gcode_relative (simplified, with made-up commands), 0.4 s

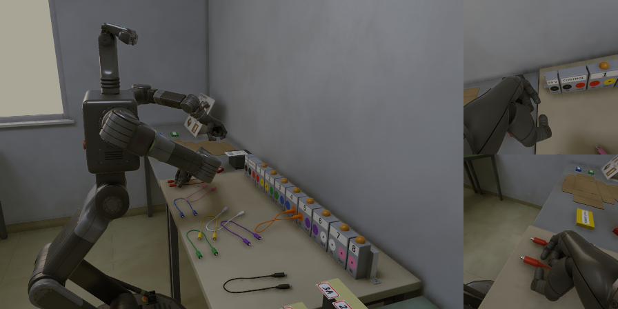R 254 234 1, -47 -1 -88, -1 100 0, 8, tips 17 30 106, 18 63 107, 7 44 74, -10 40 66, -21 40 60. L 469 262 193, 10 -30 -95, -94 -34 0, 12, tips 18 -28 107, 17 -66 107, 6 -43 74, -10 -40 66, -22 -39 60. Base. Camera -6 -1337 652, 31 90 -30, 95 -32 1

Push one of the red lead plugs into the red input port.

T1 G91 G1 X0.1 Y0.0 Z-5.2 A0.0 B0.0 C0.0 S4.6
T1 M100 (thumb) 0.2 1.5 0.4
T1 M100 (index) 0.0 -0.6 0.6
T1 M100 (middle) -1.0 0.0 0.9
T1 M100 (ring) -1.0 -0.4 0.8
T1 M100 (little) -0.3 -0.7 0.2
T2 G91 G1 X-0.3 Y-0.3 Z0.2 A0.0 B0.0 C0.0 S11.8
